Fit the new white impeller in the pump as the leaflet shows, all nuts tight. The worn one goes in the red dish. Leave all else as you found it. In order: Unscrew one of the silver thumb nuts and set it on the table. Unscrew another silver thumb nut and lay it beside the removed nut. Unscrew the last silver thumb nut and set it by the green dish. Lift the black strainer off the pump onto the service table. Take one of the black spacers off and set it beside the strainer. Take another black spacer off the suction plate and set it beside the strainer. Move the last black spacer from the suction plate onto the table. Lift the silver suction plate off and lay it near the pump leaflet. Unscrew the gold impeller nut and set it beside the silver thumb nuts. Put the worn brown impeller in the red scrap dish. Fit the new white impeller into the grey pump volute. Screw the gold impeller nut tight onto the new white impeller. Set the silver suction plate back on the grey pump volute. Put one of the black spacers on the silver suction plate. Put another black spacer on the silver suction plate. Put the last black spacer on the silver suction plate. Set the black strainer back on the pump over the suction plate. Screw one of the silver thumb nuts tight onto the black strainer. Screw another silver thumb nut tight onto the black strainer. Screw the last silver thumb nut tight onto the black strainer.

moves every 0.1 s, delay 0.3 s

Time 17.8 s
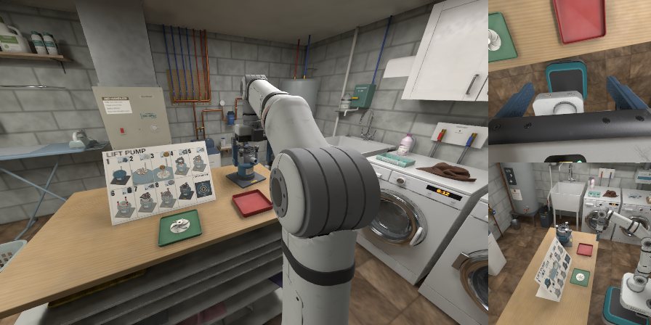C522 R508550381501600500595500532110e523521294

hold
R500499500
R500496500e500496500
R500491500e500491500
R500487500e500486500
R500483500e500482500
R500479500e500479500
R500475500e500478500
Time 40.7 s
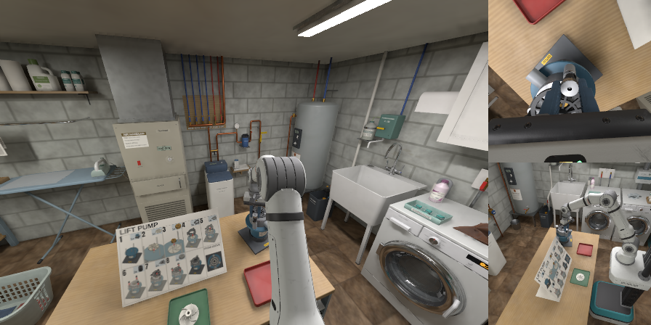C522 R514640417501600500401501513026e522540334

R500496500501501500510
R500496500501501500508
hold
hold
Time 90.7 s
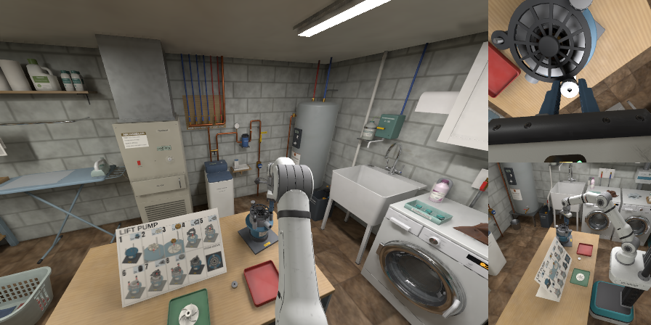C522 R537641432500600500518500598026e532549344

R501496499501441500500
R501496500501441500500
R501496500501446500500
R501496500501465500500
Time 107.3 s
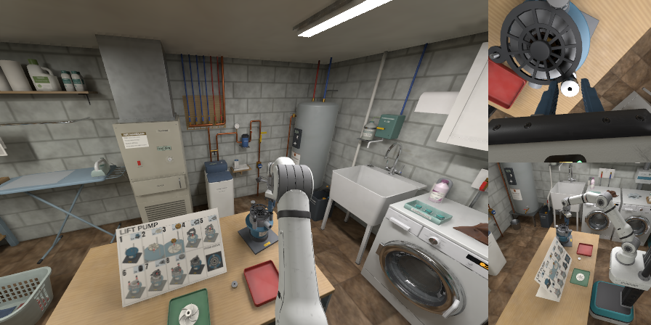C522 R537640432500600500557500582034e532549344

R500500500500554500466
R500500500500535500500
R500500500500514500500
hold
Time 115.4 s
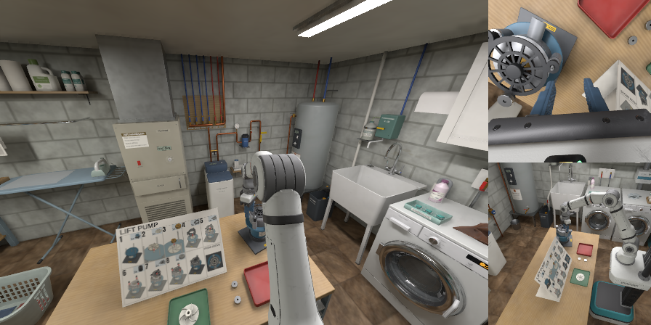C522 R507633416500600499449499414042e519536329

R508500541501530500500
R506500528501521500500
R503499514501511500500
hold
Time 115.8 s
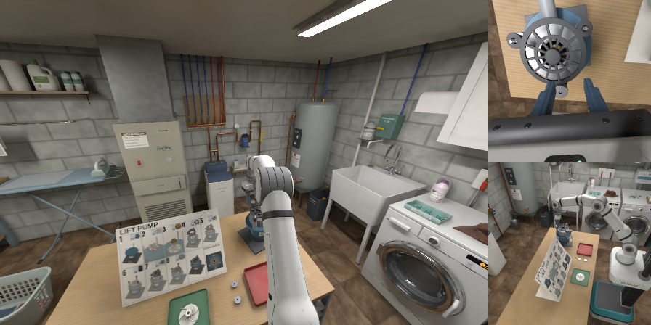C522 R512633439500600499410499457042e521552347

hold
hold
hold
hold
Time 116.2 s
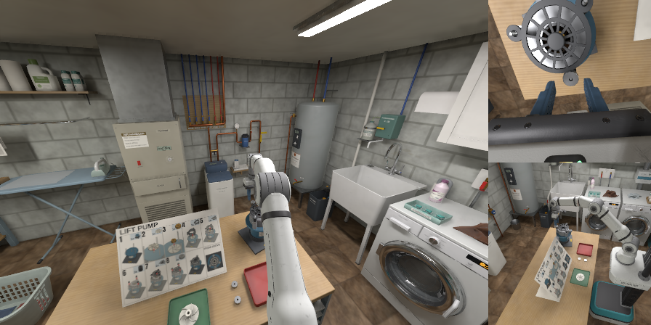C522 R513633445500600500404500470042e521559353

R499508500
R499516500
R499520500
R500517500
R500510499
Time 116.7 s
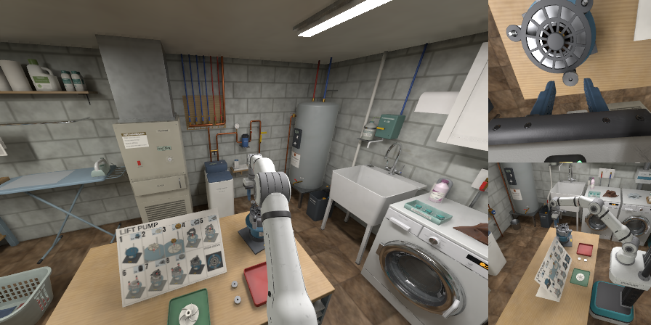C522 R513634445500600500405500470042e521559353

hold
R500500500
R500499500500500500460
R500500500500500500460
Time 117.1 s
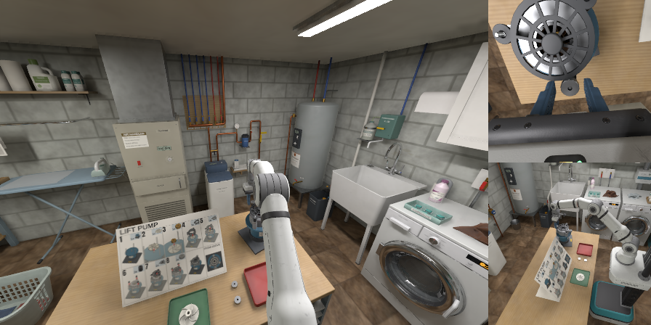C522 R513641444500600500405500470042e521560354

R500500500500500500460
R500500500500500500468
hold
hold
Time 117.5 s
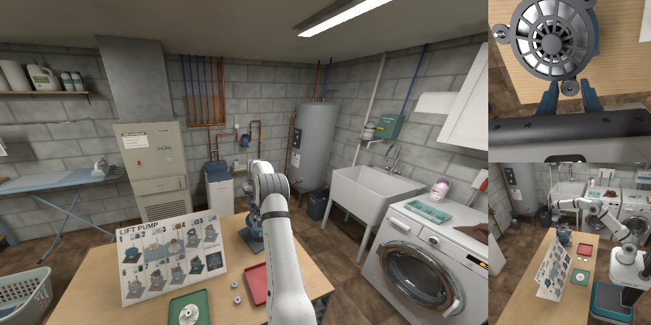C522 R513641444500600500405500470028e521560354

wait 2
R500499500500477500500
R500499500500454500500
R500499500501443500500
R500499500501442500500
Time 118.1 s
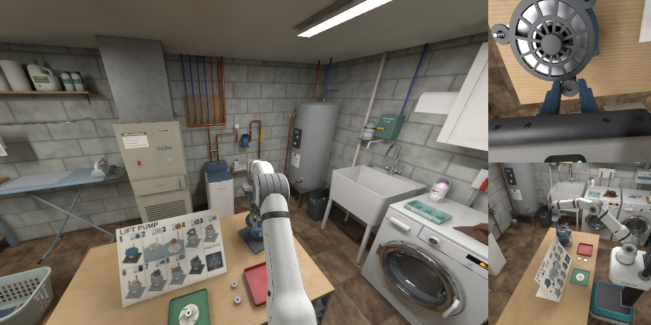C522 R512641444500600500405500468025e521560354

R500499500501441500500
R500499500501442499500
R500498500501442500500
R500498500500442500500
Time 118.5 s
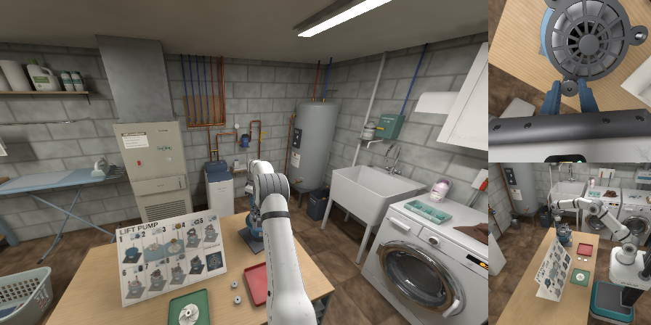C522 R512641444500600500458500409025e521560354

R500497500500442500500
R500496500501442500500
R500496500501442500500
R500496500501442500500
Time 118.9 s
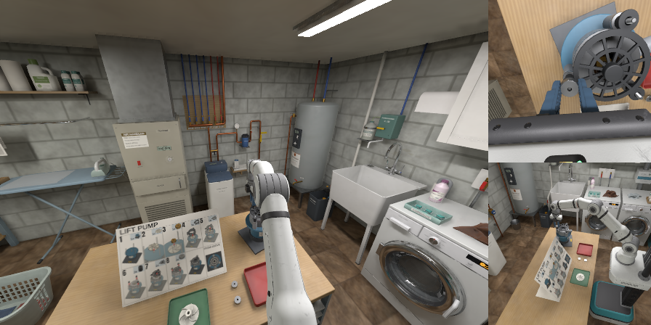C522 R512641444500600500539500408025e521560354

R500496500501442500500
R500496500500442500500
R500496499500442499500
R500496499501441500500
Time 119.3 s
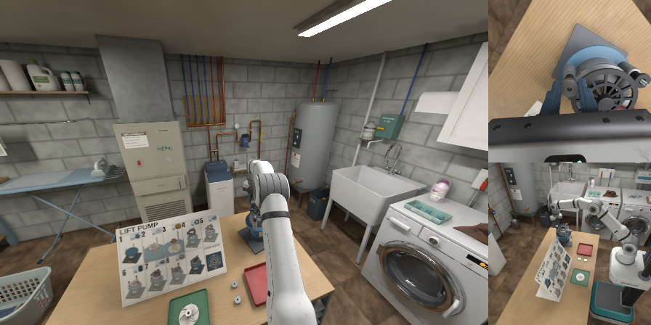C522 R512641444500600500594500467025e521560354

R500496499501441500500
R501496499501442500500
R501496499501442500500
R501496500501442500500
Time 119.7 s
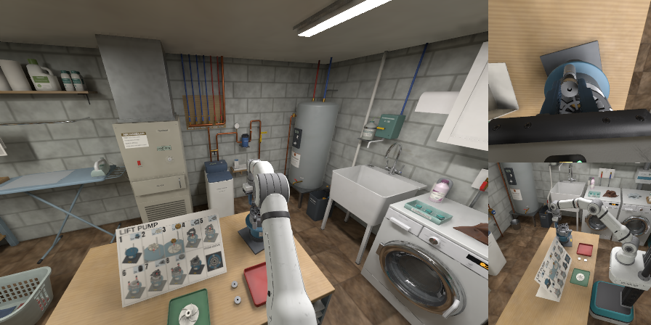C522 R512641444500600500588500548024e521560354

R501496500501442499500
R501496500501442499500
R501496500501442500500
R501496500501442500500
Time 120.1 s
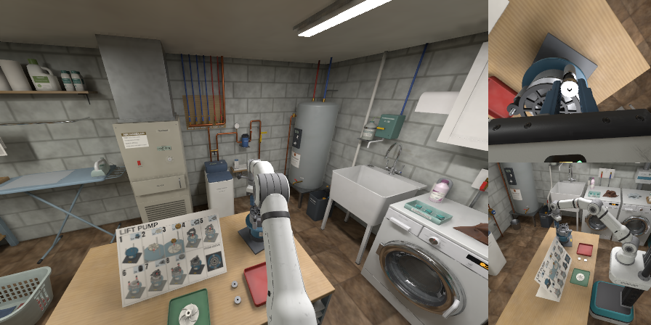C522 R512641444500600499523501597024e521560354

R501496500501442500500
R501496500501442500500
R501496500501442500500
R501496500501446500500
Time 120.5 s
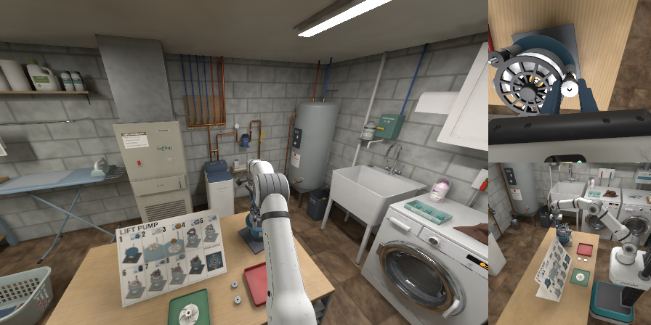C522 R512641444500600499444501583024e521560354

R501497500501465500500
R500497500501486501500
hold
hold
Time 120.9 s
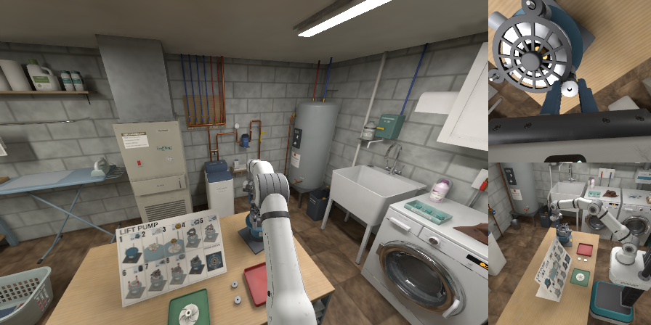C522 R513641444501600499402501519024e521560354

R500497500501500500510
hold
hold
hold
R500501499499504500500
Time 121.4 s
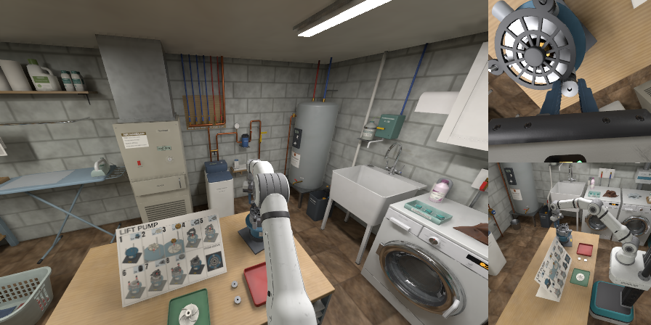C522 R512641444500600500401500514024e521560354

R500502500499523500500
R500503500500544500500
R501503499500556500500
R500501499500558500500
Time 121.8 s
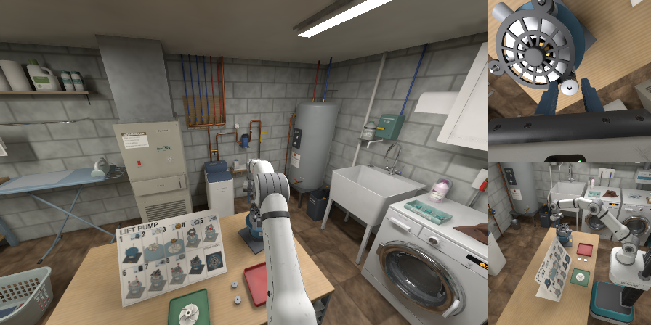C522 R512640444500600500402500519034e521560354

R500500500500558500500
R500500500500558500500
R500500500500558501500
R500500500500558501500
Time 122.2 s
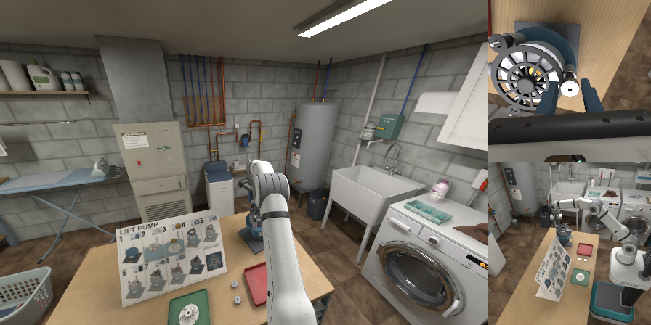C522 R512641444500600500444500583034e521560354

R500499500500558500500
R500499499499558500500
R500500499499558500500
R501500500500558500500
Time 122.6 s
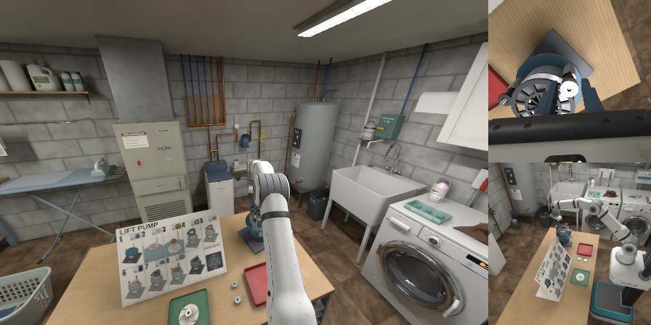C522 R512641445500600500524500597034e521560354

R500500500500558500500
R500499500500558500500
R500500500500558501500
R500500500500558501500
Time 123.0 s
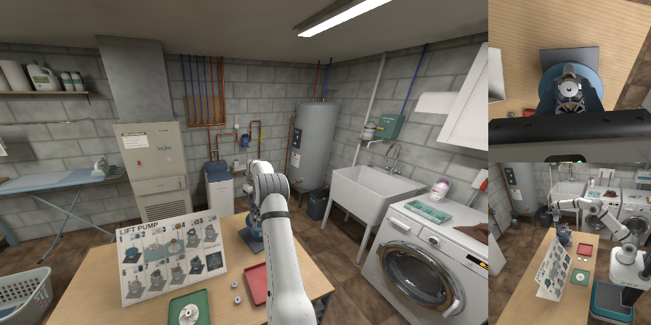C522 R513641444500600500588500548034e521560354

R500499499500558500500
R500499499499558500500
R500500500500558500500
R500500500500558500500
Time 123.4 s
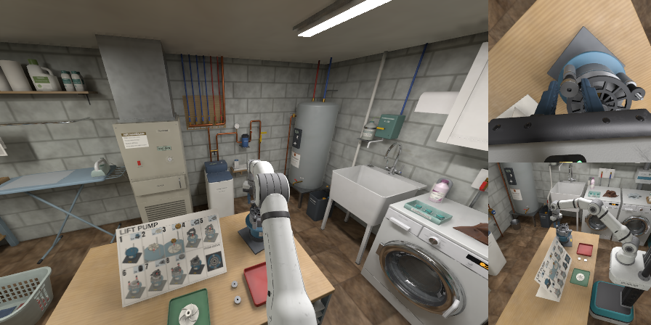C522 R513641444500600500594500467034e521560354

R500499500500558500500
R500499500500558501500
R500500500500558501500
R500500500500558500500
